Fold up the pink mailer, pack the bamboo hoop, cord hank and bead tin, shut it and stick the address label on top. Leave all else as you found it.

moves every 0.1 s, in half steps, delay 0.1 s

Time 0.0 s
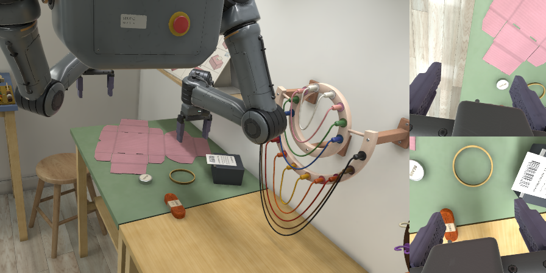C525 R505637532500600500586500551094e549585461 L415612546500600500586500551094e404584461

hold
B500501495
B499505484
B497510469
B496515454
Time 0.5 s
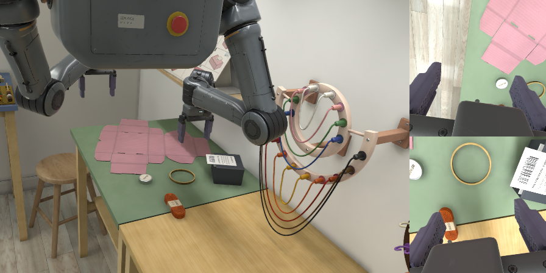C525 R507637530500600500588500548094e549585459 L417612547500600500588500548094e404584461

B496518443
B496520435
B496522432
B496522432
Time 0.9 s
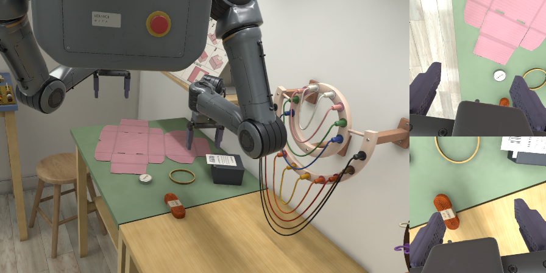C525 R516637515500600500595500531094e545585440 L430612548500600500595500531094e402584466

B496520436
B496517445
B497513456
B498509470
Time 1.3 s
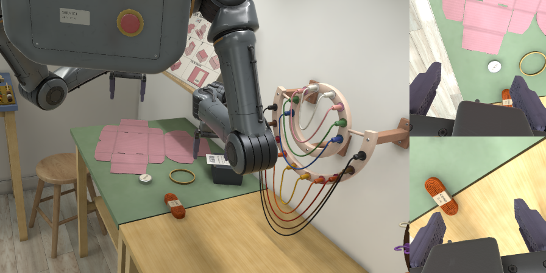C525 R522637499500600500599500513094e536585418 L444612547500600500599500513094e401584473

B499504486
hold
hold
R500502500 L500502500 B500500499
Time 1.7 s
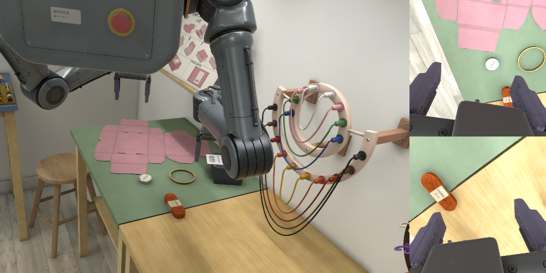C525 R523637495500600500600500509094e533585413 L447612547500600500600500509094e401584475

R500512500e500512500 L500512500e500510500
R500526500e500526500 L500526500e500526500
R500538500e497538499 L500538500e500538500
R500548500e490544498 L500548500e501542497
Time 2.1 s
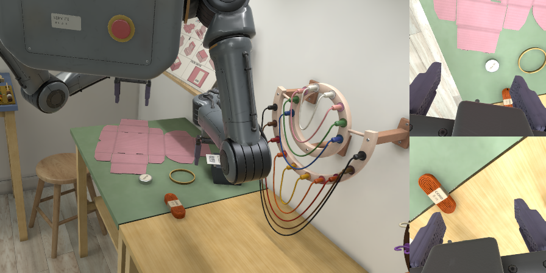C525 R523641495500600500600500509094e532587413 L447616547500600500600500509094e401587475

R499552498e488544498 L499552498e501544497
R500544500e497542499 L499542498e500542500
R500538500e503540501 L500538500e500540500
R500538500e503538501 L501538502e500538500
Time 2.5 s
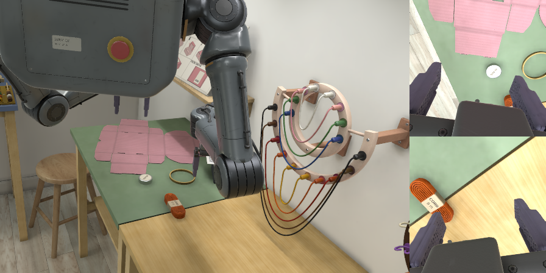C525 R523651495500600500600500509094e530597412 L447627547500600500600500509094e401596474

R500538500e500538500 L500538500e500538500
R500536500e502538499 L500536500e500538500
R500530500e512536502 L500530500e500538504
R500516500e516524502 L500516500e500526504
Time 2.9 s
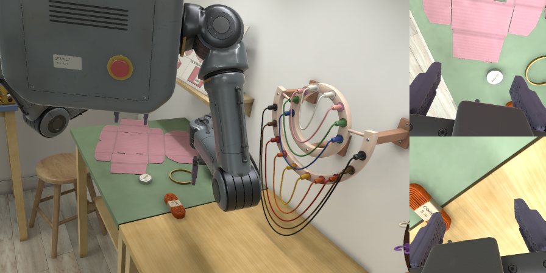C525 R523660495500600500600500509094e531606412 L447635547500600500600500509094e401605474

hold
hold
hold
hold
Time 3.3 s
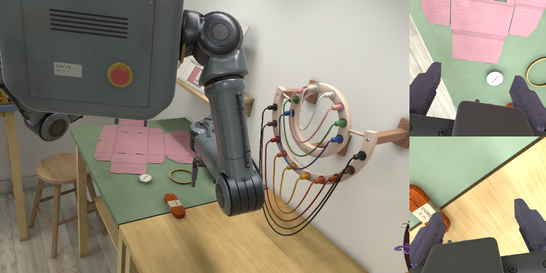C525 R523661495500600500600500509094e533609413 L447636547500600500600500509094e401608475

R485502522503502501460 L492510512503502501460
R469504544506502499460 L481520528506502499460
R453506568509502501460 L469528544509502501460
R443508581512504502500 L464534552511504500500
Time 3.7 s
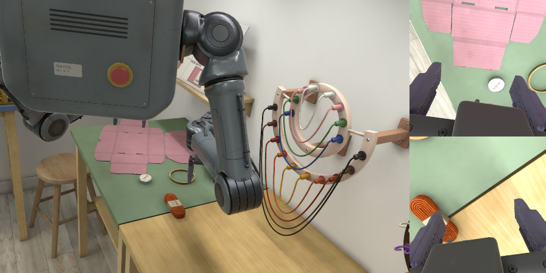C525 R518661502500600503600500508087e533610416 L444639551500600503600500508094e401608475

R437508588513506501460 L463536555513506501460
R437508588513504501460 L463538555513504501460
R439508587513504501460 L461538556513504501460
R437508588512504502463 L461538556513504499460
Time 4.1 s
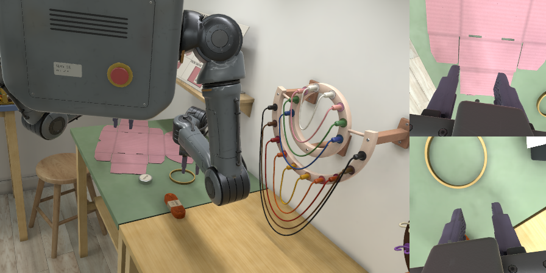C525 R505663521500599512600499504030e528616432 L436648563500599512600500504041e399608476

R437508588512504502500 L461538556513504499466
R437508588513506501500 L463536555513506501500
R439508587513506499500 L464536554513506501500
R439506587513504499500 L463538555513504501500
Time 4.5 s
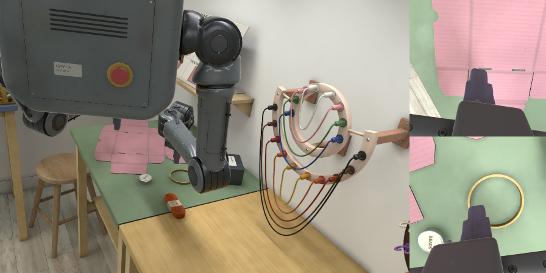C525 R491665541500598521600500500000e517619447 L428656575501598521600499500000e399607478

R439506587513504501500 L463536555513504501500
R439508587513504501500e413490552 L462536553511504500500
R438508585512504502500e416484553 L463536555511504500500
R443506581512504502500 L465534552513504499500
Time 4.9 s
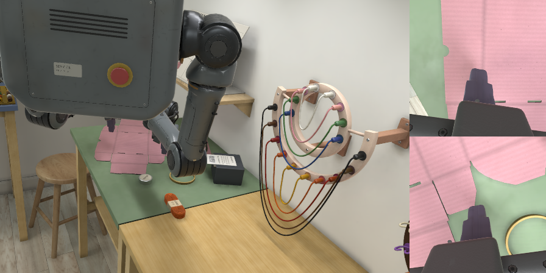C525 R478667560501595530600500497000e502618460 L419664588501596529600500497000e398604483

R467502549 L480520530509504501500
R490502513
R503504497502500499500
R503502497 L502500499
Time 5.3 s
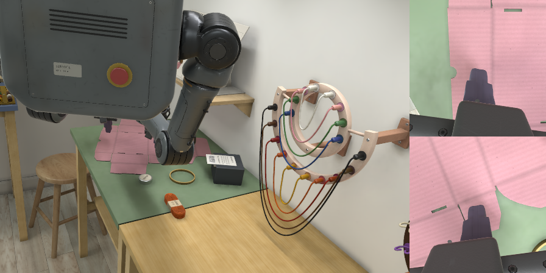C525 R471668569502594534600500495000e492614468 L416668593502594534600500495000e397601487

hold
hold
hold
R497538499e492500492 L497538499
